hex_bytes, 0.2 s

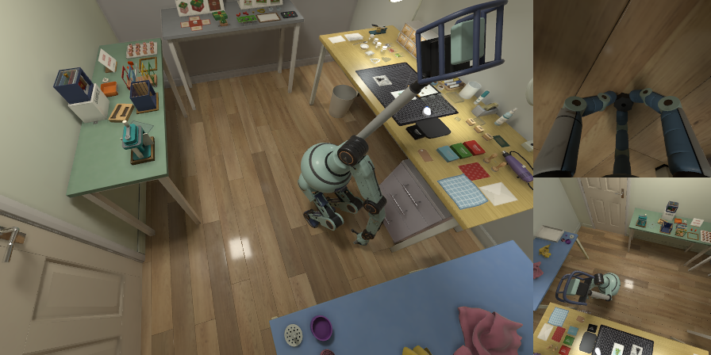R 749 1744 439, 3 100 -2, 93 -2 37, 23, tips 0 -18 146, 18 10 146, -17 10 146. Base. Camera 1760, 1 86 51, 100 -1 0

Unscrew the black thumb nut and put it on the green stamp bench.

800800800800800800CDE8007C781184482880F7BF82580C800800800
